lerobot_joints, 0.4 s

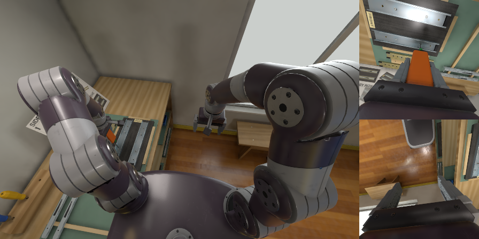R joints -24 10 9 121 0 40 24, 345 -60 333, 0 0 -100, 0 100 0, 94. L joints 40 5 51 98 -17 21 67, 303 427 216, 1 15 -99, -100 -1 -1, 46. Torso joints 804. Base. Camera 12 13 888, 55 8 -83, 15 -99 0
{"right_j1.pos": -24.2, "right_j2.pos": 10.0, "right_j3.pos": 8.8, "right_j4.pos": 121.5, "right_j5.pos": 0.0, "right_j6.pos": 39.8, "right_j7.pos": 24.2, "right_grip.pos": 100, "left_j1.pos": 40.3, "left_j2.pos": 5.1, "left_j3.pos": 50.7, "left_j4.pos": 98.2, "left_j5.pos": -17.5, "left_j6.pos": 21.1, "left_j7.pos": 66.6, "left_grip.pos": 49, "t1.pos": 804.0, "forward.pos": 0.0, "left.pos": 0.0, "turn_left.pos": 0.0}

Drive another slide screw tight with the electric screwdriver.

{"right_j1.pos": -24.2, "right_j2.pos": 10.1, "right_j3.pos": 8.9, "right_j4.pos": 121.5, "right_j5.pos": 0.0, "right_j6.pos": 39.6, "right_j7.pos": 24.3, "right_grip.pos": 100, "left_j1.pos": 28.9, "left_j2.pos": -4.3, "left_j3.pos": 55.2, "left_j4.pos": 106.2, "left_j5.pos": -20.6, "left_j6.pos": 19.2, "left_j7.pos": 77.3, "left_grip.pos": 43, "t1.pos": 804.3, "forward.pos": 0.0, "left.pos": 0.0, "turn_left.pos": 0.0}
